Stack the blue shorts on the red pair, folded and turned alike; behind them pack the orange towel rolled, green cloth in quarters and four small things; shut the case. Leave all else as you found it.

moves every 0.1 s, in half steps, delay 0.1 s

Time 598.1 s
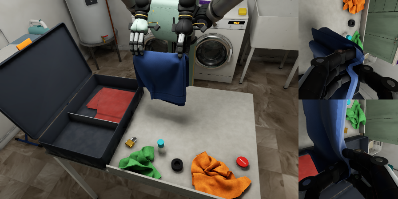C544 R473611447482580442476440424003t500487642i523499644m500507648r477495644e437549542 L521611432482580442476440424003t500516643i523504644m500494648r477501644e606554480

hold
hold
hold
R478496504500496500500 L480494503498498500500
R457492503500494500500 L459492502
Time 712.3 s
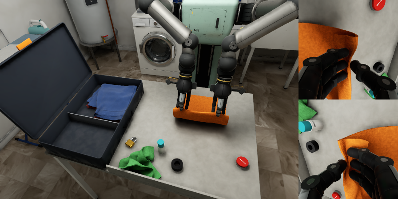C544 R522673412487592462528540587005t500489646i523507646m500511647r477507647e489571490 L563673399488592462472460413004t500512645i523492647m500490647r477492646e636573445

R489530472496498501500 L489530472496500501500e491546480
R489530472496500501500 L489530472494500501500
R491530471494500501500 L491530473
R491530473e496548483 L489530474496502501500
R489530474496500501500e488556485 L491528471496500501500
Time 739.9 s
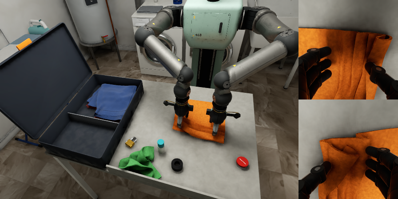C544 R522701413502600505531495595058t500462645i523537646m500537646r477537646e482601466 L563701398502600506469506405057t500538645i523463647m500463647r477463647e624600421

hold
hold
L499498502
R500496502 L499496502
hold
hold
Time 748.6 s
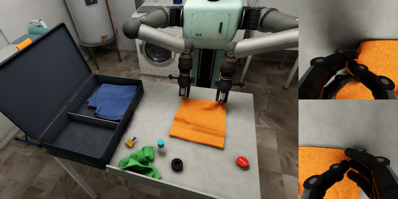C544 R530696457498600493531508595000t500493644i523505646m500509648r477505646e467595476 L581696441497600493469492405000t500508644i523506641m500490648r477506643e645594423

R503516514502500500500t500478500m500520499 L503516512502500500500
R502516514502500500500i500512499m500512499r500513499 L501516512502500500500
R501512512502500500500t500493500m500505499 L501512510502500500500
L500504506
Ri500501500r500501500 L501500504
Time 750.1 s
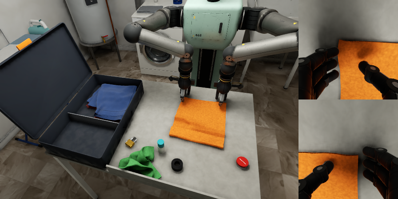C544 R531702461499600497531503595050t500466645i523533646m500533646r477533646e467599475 L582702446499600497469497405042t500530645i523473647m500471647r477475647e643598423

Li500495500m500498500
L500498502
hold
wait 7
R512500505 L505500505
R522502507 L510502508
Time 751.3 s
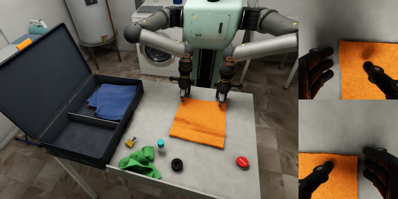C544 R532702461499600497531503595050t500466645i523533646m500533646r477533646e468599475 L582702446499600497469497405050t500535645i523467647m500467647r477467647e643598422

R527506508 L513504509
R524510506 L511508510
R514516505 L505516505
R505522503 L503522503
L500516502
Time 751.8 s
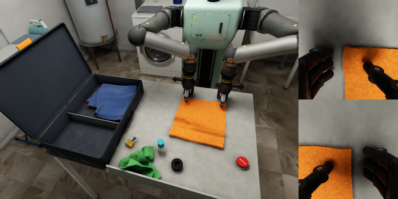C544 R537706463499600497531503595050t500466645i523533646m500533646r477533646e473602471 L585705448499600497469497405050t500535645i523467647m500467647r477467647e644600422

R499506502
R499506502
Rm500500501r500500501
Rt500501501i500499501m500499501r500499501 Lt500498500i500502500m500502500r500502500
R498506499t500505500i500496500m500496500r500496500 L498502499t500495500i500505500m500505500r500505500
R497506497i500495500m500495500r500495500 L497502497
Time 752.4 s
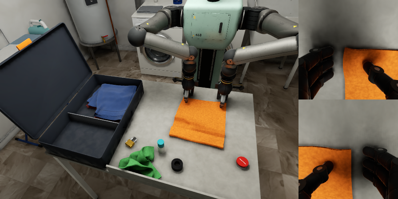C544 R537706463499600497531503595049t500466645i523533647m500533646r477533646e472603471 L585707448499600497469497405050t500535645i523467647m500467647r477467647e644601422

R497506495t500505500i500495500r500495500 L497502495t500495500i500505500m500505500r500505500
R497506495t500505500i500495500m500495500r500496500 L499502494t500495500i500505500m500505500r500505500
R497506495t500505500i500495500m500495500r500496500 L499502494t500495500i500505500m500505500r500505500
R497506495t500505500i500495500r500496500 L499502494t500495500i500505500m500505500r500505500
R497506495t500504500i500495500m500496500r500496500 L497502495t500496500i500505500m500505500r500505500
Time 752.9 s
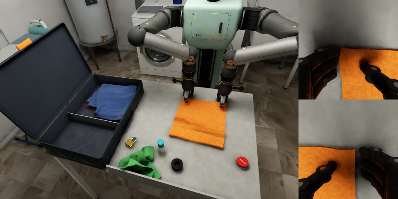C544 R536706461499600496531504595037t500472645i523525646m500526646r477529646e472603471 L584707446499600497469497405036t500528645i523475647m500474647r477474647e645601422

R497504497502500500500t500504500i500495500m500496500r500496500 L497502495t500496500i500505500m500505500r500505500
R497504497t500504500i500495500m500496500r500496500 L499500494t500496500i500505500m500505500r500505500
R497504497i500495500m500496500r500496500 L499500496t500496500i500505500m500505500r500505500
R497504497t500503501i500495500m500496500r500496500 L497502497t500497501i500505500m500505500r500505500
R497504497t500503501i500495500m500496500r500496500e502500500 L497502497t500497501i500505500m500505500r500505500
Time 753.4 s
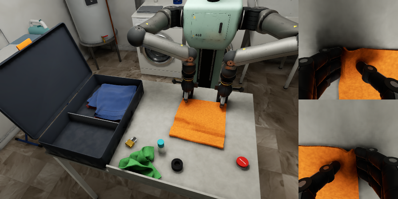C544 R536706459499600497531503595025t500478644i523518646m500521646r477523646e472603471 L584707445499600497469496405023t500522644i523482647m500481647r477481646e645601422

R497504497t500502501i500495500m500496500r500496500e502496500 L499500496t500497501i500505500m500505500r500505500
R497504497t500502501i500495500m500496500r500496500 L499500494t500496501i500505500m500505500r500505500
R497504497t500502501i500495500m500496500r500496500 L497502495t500496500i500505500m500505500r500505500
R497504497t500502501i500495500m500496500r500496500 L497502495t500496500i500505500m500505500r500505500
R497504497t500502501i500495500m500496500r500496500 L499502496t500496501i500505500m500505500r500505500
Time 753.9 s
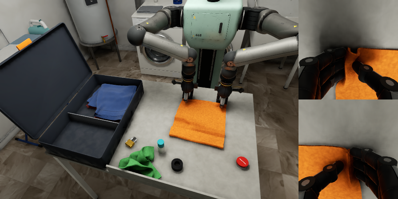C544 R535706458499600497531503595013t500485644i523511647m500515646r477518646e472602471 L583707443499600497469496405009t500515644i523488647m500488647r477488647e645601422

R497504497t500502501i500495500m500496500r500496500 L499500496t500497501i500505500m500506500r500505500
Ri500495500m500496500r500496500 Lt500497501i500506500m500507499r500505500
R498504500t500502501i500495500m500496500r500496500 Lt500495500i500506500m500508499r500505500
Ri500494499m500495500r500496500 Lt500499500i500507499m500504498r500505500
Rt500502502i500494500m500495500r500496501 Li500507499r500506500
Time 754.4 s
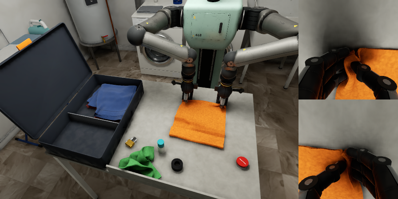C544 R535706457499600497531503595005t500489644i523506647m500511647r477512646e472602471 L583706442499600497469497405006t500513646i523493648m500489649r477494647e645601422

Rt500498501m500494499r500496500 L500504500t500494498i500505498m500507497r500503499
Rm500493499r500495500 Lt500484493i500508496m500513495r500506496
Rm500492499r500494500 Lt500475487i500512493m500518493r500510494
Rm500498499r500495500 Lt500473485i500512493m500519492r500511494
Rr500495500 Lr500508496
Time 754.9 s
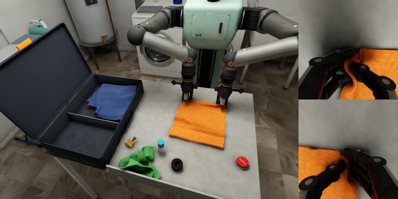C544 R535706457499600497531503595003t500487644i523501647m500508648r477506647e472602471 L583706442499600497469496405002t500510645i523503644m500490647r477501644e645601422

Ri500499499m500496498r500499499
Rt500509497i500494497m500490497r500495498 Li500506497
Rt500518491i500489494m500485494r500491495
Rt500523487i500487493m500482492r500488493
hold
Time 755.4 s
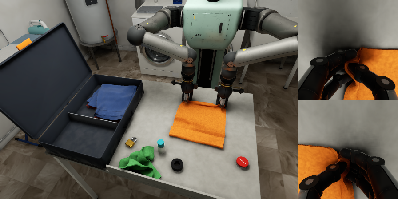C544 R535706456499600497531503595002t500489644i523494644m500509647r477499644e472602471 L583706442499600497469496405001t500509644i523505643m500490647r477502644e645601422

Ri500495497r500494497
Rt500521488
R499502502 L500498502
R498490500498500500500 L500488502
R498480500 L500478500498500500500
R498474500496500501500 L500472498496500501500
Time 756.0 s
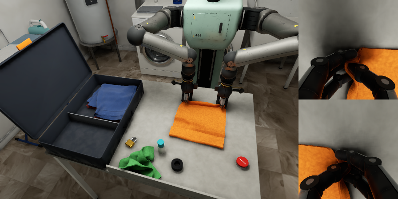C544 R535705456499600497531504595001t500491643i523488641m500509648r477495642e472601472 L583706442499600497469497405001t500509644i523505643m500490647r477502644e645601422

R498470500 L500470498496500501500
R498470499496500501500 L500472498
R497472497497500503500 L500472498496500499500e499474502
R498472499497500503500 L499472496
R498476499 L498476499496500501500
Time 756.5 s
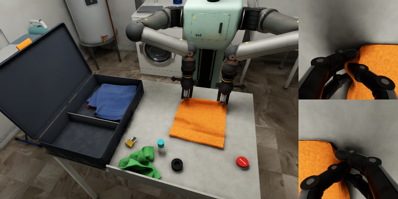C544 R534698455498600494531507595000t500492643i523488641m500510648r477495642e471596473 L583698441498600494469493405001t500509644i523505643m500490647r477502644e646595424

R498486500 L500486500
hold
hold
R500500502
hold
R500492498e500488502 L498490499
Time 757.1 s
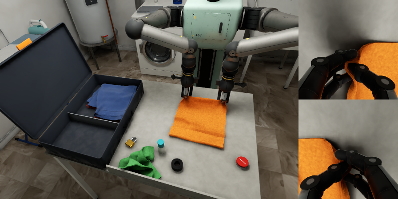C544 R534695455497600493530508595000t500492643i523488641m500510648r477495642e471594473 L582695440497600492469492405001t500509644i523505643m500490647r477502644e647593424

R497466486496502501500e504452509 L495466487
R494442475e504438517 L492444475496500501500e509458510
R495434472496500501500e499448519 L491434473e507438519
R493430473496500501500e497450521 L491430473496498501500e508436523
R494430477496500501500e506436525 L492430475496498501500e511450520
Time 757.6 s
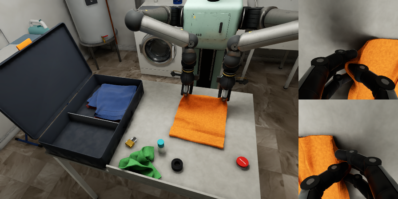C544 R533685450497599491531510595000t500492643i523488641m500510648r477495642e472583476 L581685435497600491469490406001t500509644i523505643m500490647r477502644e648584427

R495430479496500501500e509436529 L493430479496500501500e512454522
R497430482496500501500e505450528 L496430485496500501500e507442529
R499428488496500501500 L497428488496500501500e510442532
R499424494494500501500 L497424495494500501500
R500424500e509446535 L500426500e514458529
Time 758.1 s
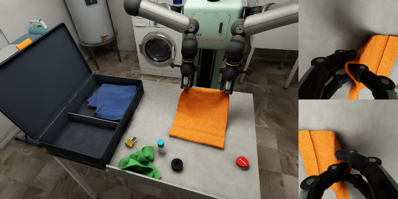C544 R532666445496599487531514594000t500492643i523488641m500510648r477495642e473568484 L579666430496599487469486406001t500509644i523506643m500490647r477502644e651569434

R502424501496500501500e514438540 L503426503496500501500e512448540
R505426505495500503500e513450536 L503426505494500501500e513450542
R504426509495500503500e509460535 L504426507494500501500e514460540
R504426509496500501500e513452544 L504426509496500501500e514456546
R504428509496500501500e517448549 L504426509496500501500e513454550
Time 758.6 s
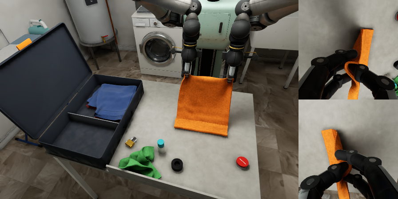C544 R533646445494598482530519593000t500492643i523488641m500510648r477495642e475555494 L580646430494598482469481407001t500509644i523506643m500490647r477503644e656556445

R505426511494500501500e515456544 L505424511496500501500e514462546
R508428514e509470537 L506428515496500501500e515474535
R508428514496500501500 L506428515494498501500e515478535
R508426516494500501500 L508428516494498501500e514478538
R507430521 L510430522496500501500e513478536
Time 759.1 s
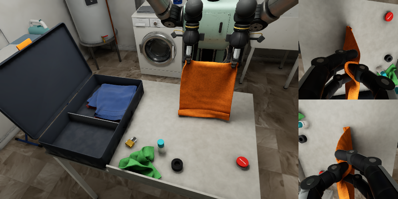C544 R534626448493597479530522593000t500492643i523488641m500510648r477495642e479544506 L581626433493597478470477407001t500509644i523506642m500490647r477503644e661547457

R509432529 L512434530e513480536
R513436536499500502500e519468551 L511436536
R516444545e521468559 L513444544
R516446554e514474554 L516448554
R517452558e505484544 L517452558
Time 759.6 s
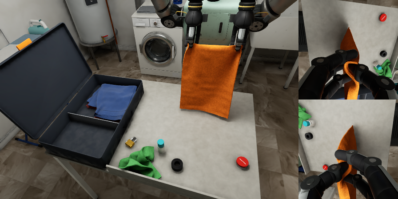C544 R537609456492597476530525592000t500492643i523488641m500510648r477495642e483536519 L585609441492597477470475408001t500509644i523506642m500490647r477503644e665542467

R513460550e505488534 L513460550
R507478527e503494518 L507478527
Re501498504
L500500498
R500500500
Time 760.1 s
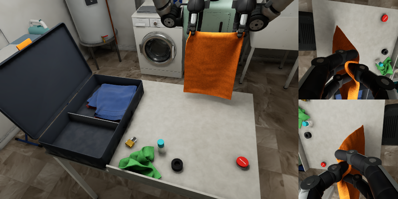C544 R540601465492597476530525592000t500492643i523488641m500510648r477495642e484533527 L588601451492597477470475408001t500509644i523506642m500490647r477503644e668540474

hold
hold
R500498508 L500498508
L500498506
R500498502
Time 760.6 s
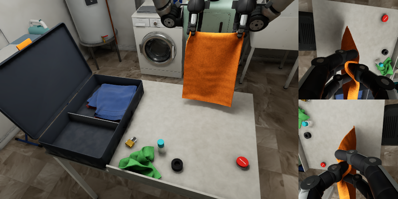C544 R540601466492597476530525592000t500492643i523488641m500510648r477495642e484533527 L588601451492597477470476408001t500509644i523506642m500490647r477503644e668540474

hold
hold
hold
hold
hold
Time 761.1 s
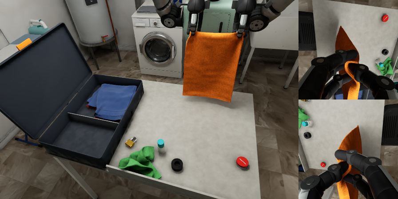C544 R541601465492597476530525592000t500492643i523488641m500510648r477495642e484533527 L588601451492597477470476408001t500509644i523506642m500490647r477503644e668539474

hold
hold
hold
hold
hold
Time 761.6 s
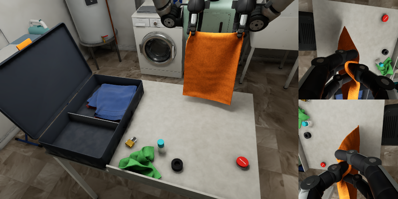C544 R541601465492597476530525592000t500492643i523488641m500510648r477495642e484533527 L588601451492597477470476408001t500509644i523506642m500490647r477503644e668539474

hold
hold
hold
hold
hold
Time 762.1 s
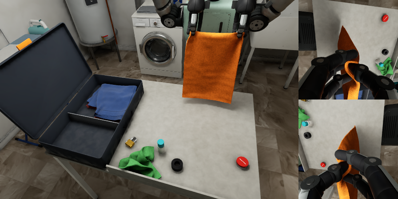C544 R541601465492597476530525592000t500492643i523488641m500510648r477495642e484533527 L588601451492597477470476408001t500509644i523506642m500490647r477503644e668540474

hold
hold
hold
hold
hold
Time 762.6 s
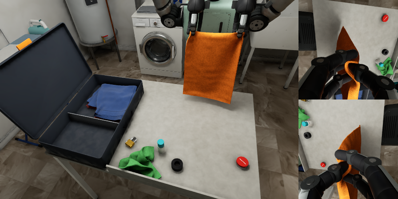C544 R541601465492597476530525592000t500492643i523488641m500510648r477495642e484533527 L588601451492597477470476408001t500509644i523506642m500490647r477503644e668540474

hold
hold
hold
hold
hold
